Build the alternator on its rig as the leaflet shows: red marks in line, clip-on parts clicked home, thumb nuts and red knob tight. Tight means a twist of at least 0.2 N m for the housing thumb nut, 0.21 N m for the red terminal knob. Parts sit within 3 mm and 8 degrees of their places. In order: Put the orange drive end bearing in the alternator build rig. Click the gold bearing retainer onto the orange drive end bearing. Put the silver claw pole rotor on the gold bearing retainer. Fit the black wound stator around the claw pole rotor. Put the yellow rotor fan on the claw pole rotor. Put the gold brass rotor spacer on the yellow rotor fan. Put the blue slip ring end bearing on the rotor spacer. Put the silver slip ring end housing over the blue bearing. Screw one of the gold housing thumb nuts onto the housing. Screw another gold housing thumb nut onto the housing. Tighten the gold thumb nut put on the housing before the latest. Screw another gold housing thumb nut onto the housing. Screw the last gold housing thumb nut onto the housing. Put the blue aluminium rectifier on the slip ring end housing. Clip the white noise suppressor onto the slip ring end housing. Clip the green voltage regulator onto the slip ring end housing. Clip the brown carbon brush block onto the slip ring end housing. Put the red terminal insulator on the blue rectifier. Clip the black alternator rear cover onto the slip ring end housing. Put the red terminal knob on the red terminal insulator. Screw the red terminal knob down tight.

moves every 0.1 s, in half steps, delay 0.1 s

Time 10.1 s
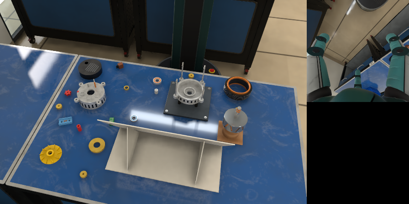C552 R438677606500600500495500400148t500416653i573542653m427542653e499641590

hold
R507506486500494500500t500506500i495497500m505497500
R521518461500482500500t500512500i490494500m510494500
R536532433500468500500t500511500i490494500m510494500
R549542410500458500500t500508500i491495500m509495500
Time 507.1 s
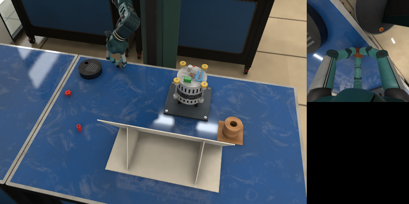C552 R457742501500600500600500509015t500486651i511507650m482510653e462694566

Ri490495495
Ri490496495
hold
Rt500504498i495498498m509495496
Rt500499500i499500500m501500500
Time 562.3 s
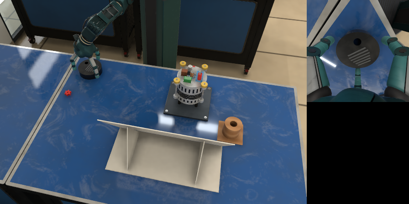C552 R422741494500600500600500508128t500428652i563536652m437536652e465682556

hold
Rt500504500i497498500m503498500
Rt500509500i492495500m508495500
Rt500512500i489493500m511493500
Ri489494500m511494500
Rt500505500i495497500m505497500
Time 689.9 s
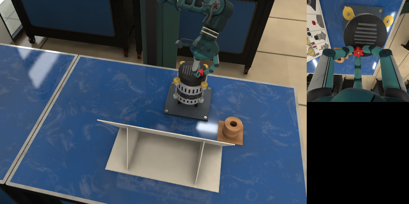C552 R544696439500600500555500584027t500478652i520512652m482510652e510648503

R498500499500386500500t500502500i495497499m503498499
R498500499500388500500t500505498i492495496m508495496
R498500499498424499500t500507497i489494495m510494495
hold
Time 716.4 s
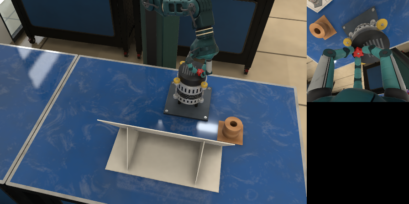C552 R543696439500600499467501594024t500480651i518511651m483510651e500658507

R500498500500614500500t500503499i494497498m508496497
R501498498499616502500t500504498i493496497m509495496
R501500498499616502500t500505498
R499498497499602502500
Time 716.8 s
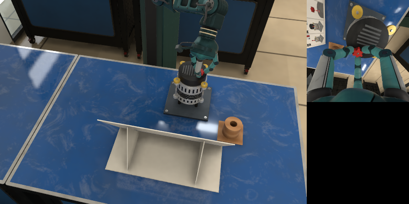C552 R543696439500600501542499591024t500479651i518510651m483510651e508651504

R498498499499574502500t500504499i493496498m506496497
R498498499500550500500t500503499i494497498m505497498
R500500500500542500500t500504499i493496497m506496497
R498500499500542500500t500505498i492495496m507495496
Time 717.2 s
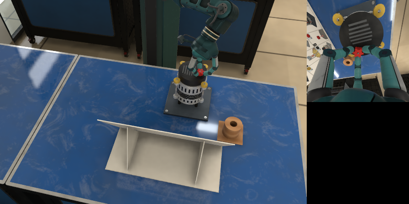C552 R543696439500600500586500550024t500479651i519511651m483510652e514638498

R498500499500540500500i491495496m508495496
R499500502501528498500
R499498502
hold
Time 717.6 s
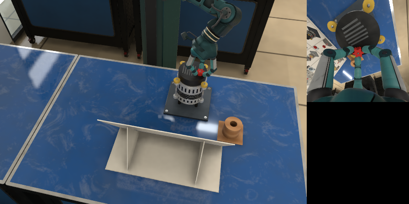C552 R543696439500600500596500528024t500479651i519511651m484509651e517626493

hold
Rt500503499i495497498m505497498
R500500500502496501500t500501500i499499500m501499500
R500500500500480500500t500499500i501500500m499500500
R500500500500464500500
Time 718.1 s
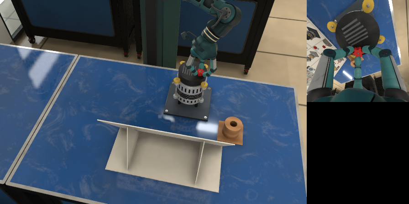C552 R543696439500600500596500530025t500479651i519511652m483510652e517625493

R499500502500456500500
R500500500500454500500
R499502502500450500500
R499500502500428500500
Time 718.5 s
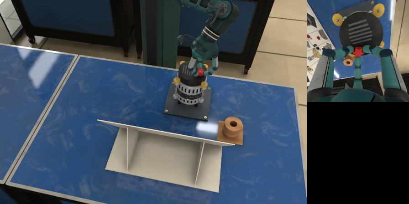C552 R543696439500600500585500552027t500478651i520512652m482510652e514638498

R499500502500402500500
R497500501498388499500
R497500501498386499500t500499500
R498500499500386500500t500502499i496497498m504498498
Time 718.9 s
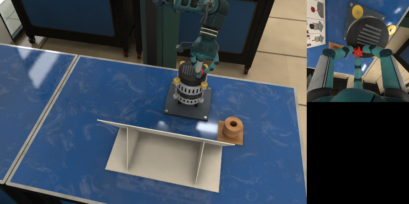C552 R544696439500600501542499591027t500478651i520512652m482510652e507652505

R498500499500394500500t500506498i492495496m509495496
R498500499498432499500t500507498i491495496m510494496
R498500499499482497500
R498500499501542498500
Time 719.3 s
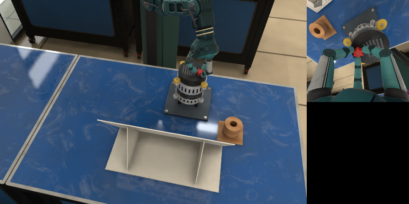C552 R543696439500600499464500593024t500480651i519511651m483510651e500658506

R498502499502590501500
R500502500502610501500
R501500498500614500500t500502499i496498499m506496497
R501500498500616500500t500504498i494497498m507496496
